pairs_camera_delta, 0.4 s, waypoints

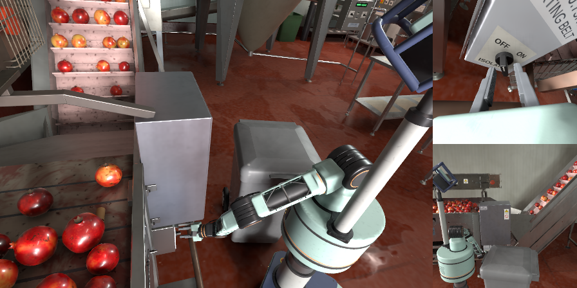R -201 479 1269, -95 17 26, -17 -98 3, 30. Camera 1710, 8 -78 -61

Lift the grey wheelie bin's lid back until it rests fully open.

position x=+91 y=+0 z=-28 rotation rx=-18.2 ry=+8.3 rz=-0.7
